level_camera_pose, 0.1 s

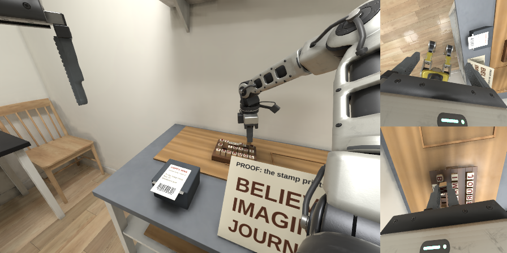R 254 294 506, 19 98 1, -26 6 -96, 17. L -191 39 141, 0 100 0, 78 0 62, 110. Base. Camera 395, 0 43 90, 100 0 0
R564574376519598501474506404017 L452510285500600500578500562110 B500500500

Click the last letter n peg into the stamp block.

R550574377517599497468503405008
